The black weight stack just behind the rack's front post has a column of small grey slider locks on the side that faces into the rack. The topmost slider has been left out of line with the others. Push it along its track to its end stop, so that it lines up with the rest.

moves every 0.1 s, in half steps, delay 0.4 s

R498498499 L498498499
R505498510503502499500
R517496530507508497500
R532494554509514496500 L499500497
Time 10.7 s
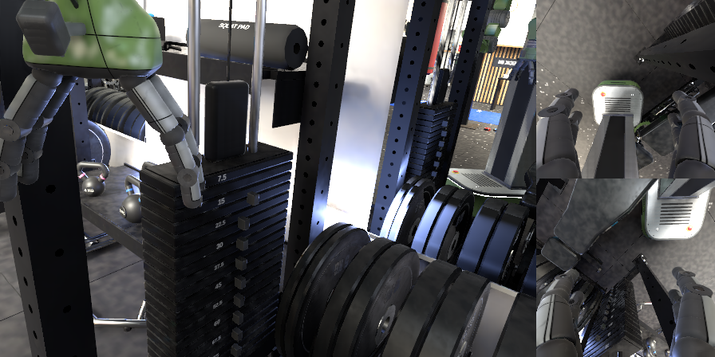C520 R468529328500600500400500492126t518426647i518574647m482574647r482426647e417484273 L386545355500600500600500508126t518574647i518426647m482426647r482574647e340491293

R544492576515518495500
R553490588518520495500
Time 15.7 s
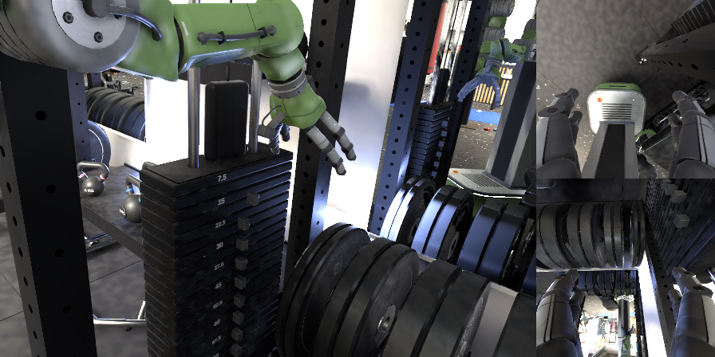C520 R524549425537582544424500565126t518426647i518574647m482574647r482426647e459496333 L385573355500600500600500508126t518574647i518426647m482426647r482574647e340518293

R498540499e501540503 L498542499e502542501
R498538499e501540503 L498542499e501542503
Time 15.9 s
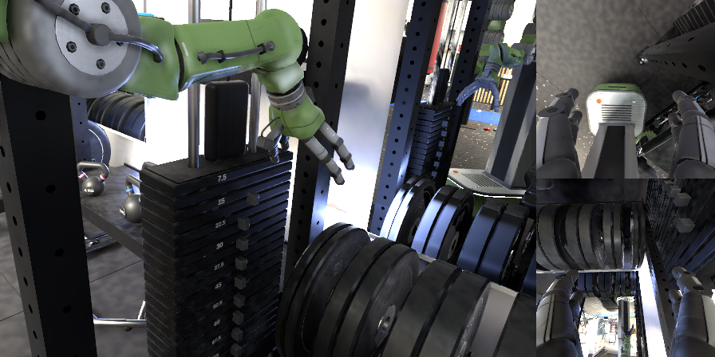C520 R524553425537582544424500565126t518426647i518574647m482574647r482426647e459500333 L386577355500600500600500508126t518574647i518426647m482426647r482574647e340522293

R499538497e502540501 L498540499e502542501
R499534497e502540501 L498534499e502540501
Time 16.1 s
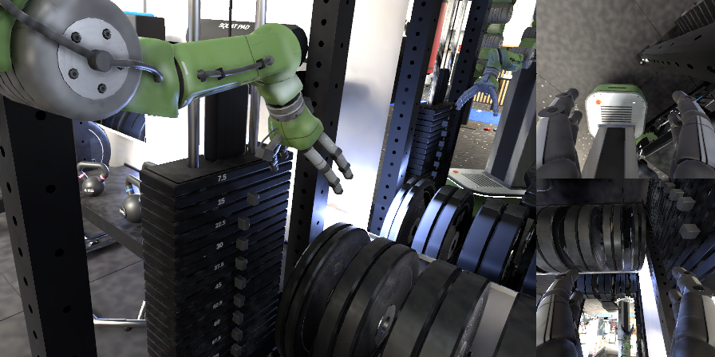C520 R524558425537582544424500565126t518426647i518574647m482574647r482426647e459505333 L386582355500600500600500508126t518574647i518426647m482426647r482574647e340527293

R499526497e501538503 L498526499e501538503
R498512499e501522503 L499516497e501524503
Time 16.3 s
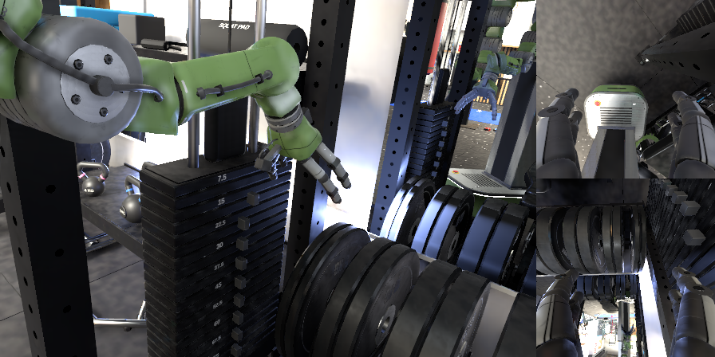C520 R524563425537582544424500565126t518426647i518574647m482574647r482426647e459510333 L386586355500600500600500508126t518574647i518426647m482426647r482574647e340531293

hold
hold
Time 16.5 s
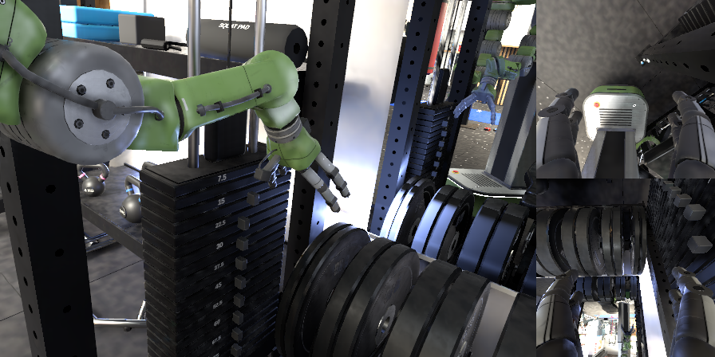C520 R524567425537582544424500565126t518426647i518574647m482574647r482426647e459514333 L386591355500600500600500508126t518574647i518426647m482426647r482574647e340536293

hold
L498500499
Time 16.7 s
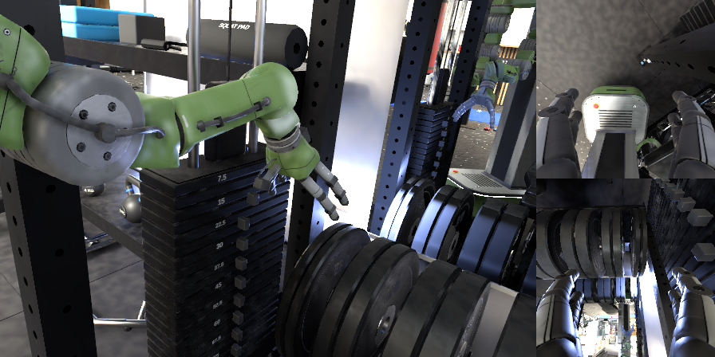C520 R524570425537582544424500565126t518426647i518574647m482574647r482426647e459519333 L386594355500600500600500508126t518574647i518426647m482426647r482574647e340540293

hold
R498500503
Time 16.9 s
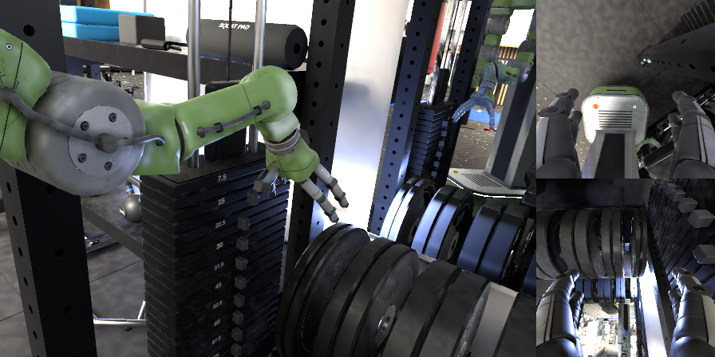C520 R524571425537582544424500565126t518426647i518574647m482574647r482426647e459520333 L386595355500600500600500508126t518574647i518426647m482426647r482574647e340541293

R498504522
R493508536
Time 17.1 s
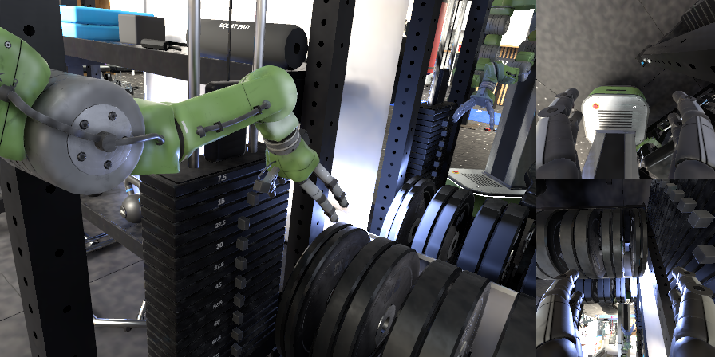C520 R524571425537582544424500565126t518426647i518574647m482574647r482426647e459519333 L386595355500600500600500508126t518574647i518426647m482426647r482574647e340541293

R482512536
R474514526
R475510513
